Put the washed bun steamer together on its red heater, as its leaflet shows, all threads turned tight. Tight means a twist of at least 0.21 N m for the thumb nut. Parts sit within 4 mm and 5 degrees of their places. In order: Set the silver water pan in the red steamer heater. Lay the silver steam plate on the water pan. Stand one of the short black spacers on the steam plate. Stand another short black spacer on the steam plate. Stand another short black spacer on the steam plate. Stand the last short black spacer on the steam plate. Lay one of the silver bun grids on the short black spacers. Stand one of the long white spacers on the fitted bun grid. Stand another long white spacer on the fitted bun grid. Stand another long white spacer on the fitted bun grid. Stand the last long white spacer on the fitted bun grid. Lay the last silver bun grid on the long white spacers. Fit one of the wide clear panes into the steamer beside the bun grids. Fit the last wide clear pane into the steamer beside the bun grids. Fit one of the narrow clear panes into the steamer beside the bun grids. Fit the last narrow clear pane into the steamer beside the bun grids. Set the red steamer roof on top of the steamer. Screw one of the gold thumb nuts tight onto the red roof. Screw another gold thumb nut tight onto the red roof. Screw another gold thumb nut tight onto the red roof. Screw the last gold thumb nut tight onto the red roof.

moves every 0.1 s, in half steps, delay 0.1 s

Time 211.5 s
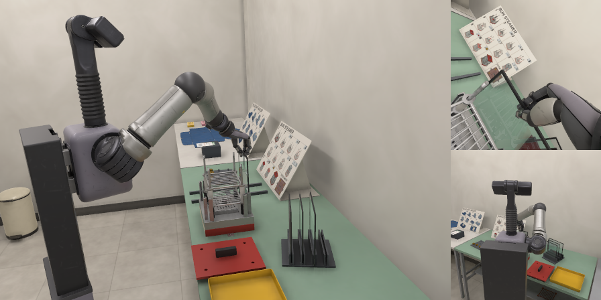C517 R507613595509600503592490538000t513535604i518546605m501543605r490541602e469535520

R498544500m503487492
R498534498
R498522498m500492496
hold
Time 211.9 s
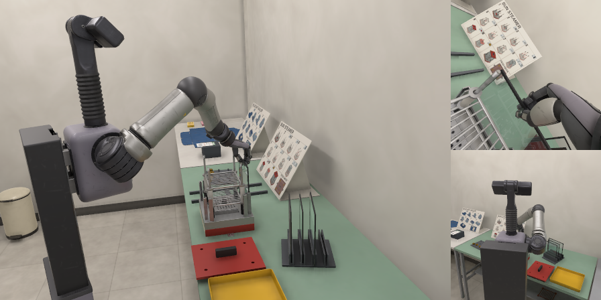C517 R508621595509600503592490538000t513535604i518546605m504543605r490541602e470538522

hold
hold
hold
Rt499520491i498485493m499496498r500497498
R498496500t499500500i500499500m500499500r500499500
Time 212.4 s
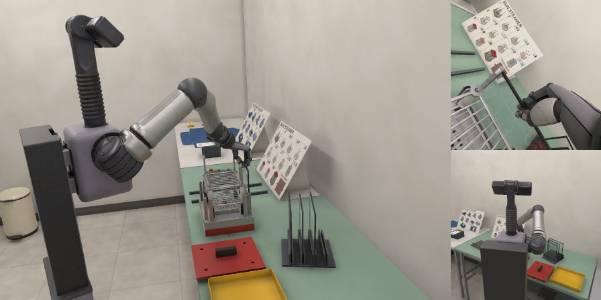C517 R507622595509600503592490538000t513535604i518546605m505544606r490541603e470538523

Rt500499500i499501500m500502500r500502500
R496492500t499498500i497503500m501503500r500503500
R498470500t499498499i499504499m501504499r500505500
R502444494t499493499i500508499m500508499r501508500e500476474
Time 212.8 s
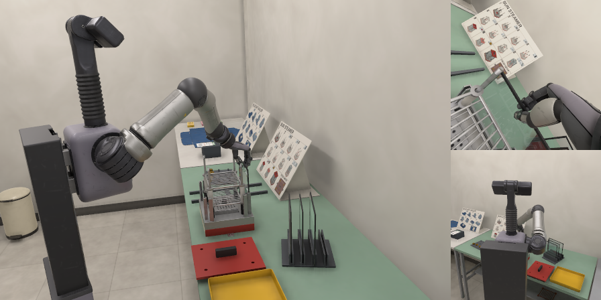C517 R507621595509600503592490538004t513531605i518549606m505546606r490543602e470538522

R525432464500504500500i500507500m499507500r500511500e507468448
R551438427500510502500t499495500i499503500e517468426
R576458393500514504500e525476412
R590480374498518506500m499501500e528486406
